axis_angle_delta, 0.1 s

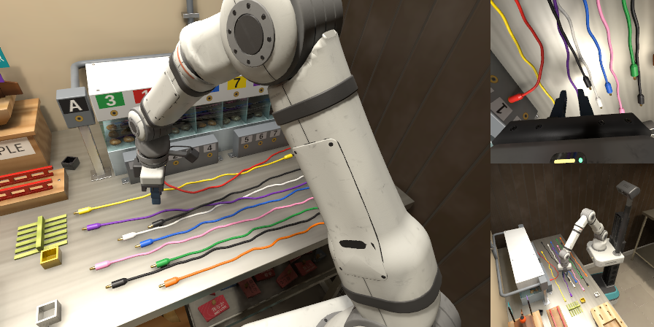R 513 307 74, 1 8 -100, -99 14 0, 21. Base. Camera -1 259 615, 71 -25 -65, -28 -96 7

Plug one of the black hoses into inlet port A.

position: -2.2 0.2 -0.9; rotation: -0.22 0.03 0.98 13.8
base: 0.0 0.0 0.0
